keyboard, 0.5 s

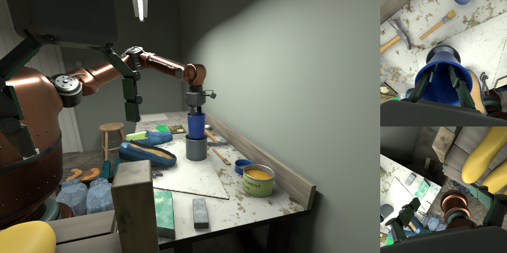R -143 85 239, 0 100 0, -52 0 -85, 138. L 26 277 827, 0 100 0, -52 0 -85, 39. Camera 1093, -1 30 95, 100 2 0

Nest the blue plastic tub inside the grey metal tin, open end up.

L> d1 f80 z2
